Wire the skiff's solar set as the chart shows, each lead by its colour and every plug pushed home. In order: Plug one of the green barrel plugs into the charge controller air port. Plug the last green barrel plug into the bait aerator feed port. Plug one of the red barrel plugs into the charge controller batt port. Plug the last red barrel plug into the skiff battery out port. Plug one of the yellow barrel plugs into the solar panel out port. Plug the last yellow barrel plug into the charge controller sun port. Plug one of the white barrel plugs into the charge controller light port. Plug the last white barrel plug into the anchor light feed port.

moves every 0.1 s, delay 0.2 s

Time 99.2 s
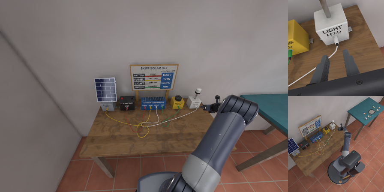C538 R635653403498568573600500503031e587562310

R500494490
hold
hold
R499499500
hold
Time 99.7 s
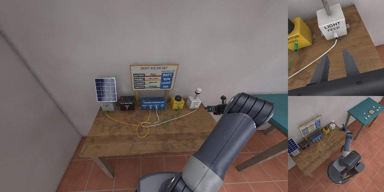C538 R635649396498568573600500503031e586558306

hold
hold
hold
hold
hold
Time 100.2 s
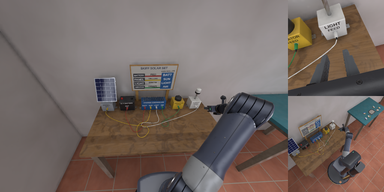C538 R635649396498568573600500503031e586558307

hold
hold
hold
hold
hold
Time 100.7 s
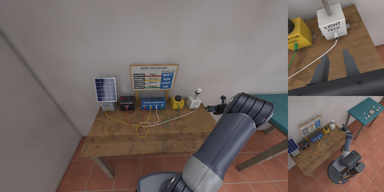C538 R635649396498568573600500503031e586558307

done
